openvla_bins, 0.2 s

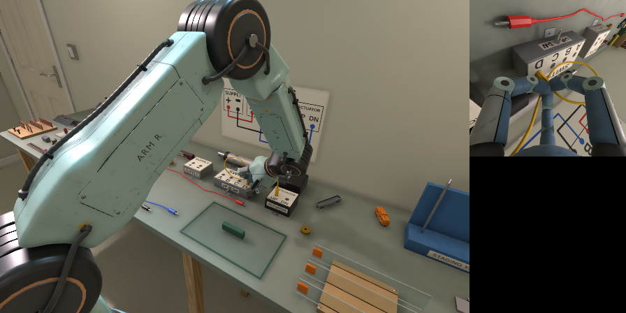R 46 72 821, -40 27 87, -31 -94 15, 0, tips 0 -4 129, 8 5 133, -9 5 133. Base. Camera 1391, 2 -87 -49

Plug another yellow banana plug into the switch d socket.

128 127 127 128 128 128 2 128 128 128 128 128 128 128 128 128 128 128 128
